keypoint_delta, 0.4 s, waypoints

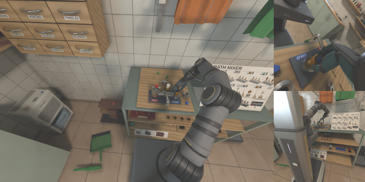R 285 543 445, 0 100 0, -95 0 -32, 34, tips 13 17 104, 18 62 105, 3 64 104. Base. Camera 1405, 0 77 63, 100 0 0

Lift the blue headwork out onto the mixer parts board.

R500460506486501492512501506t502523493i499485496m501494498 B500500500
